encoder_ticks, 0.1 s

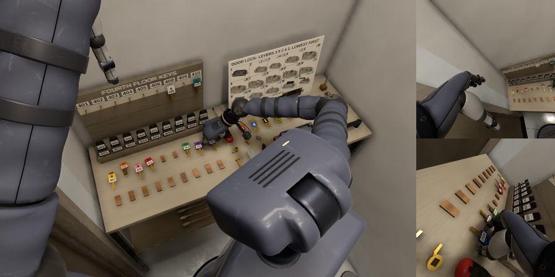R joints 36 66 -63 92 97 -37 -63, 490 -329 17, 16 -8 -98, 40 92 -1, 23, tips 15 20 124, 15 73 125, 6 43 74, -10 40 66, -22 39 60. L joints 155 12 -91 59 112 -108 50, 412 48 762, 0 0 -100, -100 0 0, 96, tips 15 12 123, 21 -106 124, 4 -106 125, -13 -107 122, -28 -104 102. Torso joints 816. Base. Camera 53 176 1061, 37 -40 -84, -73 -69 1
2453,2795,1335,3090,3150,1629,1328,23,15,20,124,15,73,125,6,43,74,-10,40,66,-22,39,60,3813,2186,1013,2716,3318,818,2615,96,15,12,123,21,-106,124,4,-106,125,-13,-107,122,-28,-104,102,816,0,0,2048

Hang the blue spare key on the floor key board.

2453,2795,1335,3090,3150,1629,1329,20,15,24,124,15,70,125,6,43,74,-10,40,65,-21,40,59,3812,2186,1013,2716,3318,818,2615,96,15,12,123,21,-106,124,4,-106,125,-13,-107,122,-28,-104,102,816,0,0,2048
